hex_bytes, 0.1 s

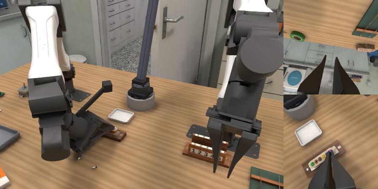R -88 417 544, 50 75 44, 66 1 -75, 4. L 147 329 305, -32 75 -58, 88 0 -47, 21. Camera 457, 0 50 87, 100 0 0

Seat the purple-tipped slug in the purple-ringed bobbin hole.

80080080080080080099F800800800800800800B84
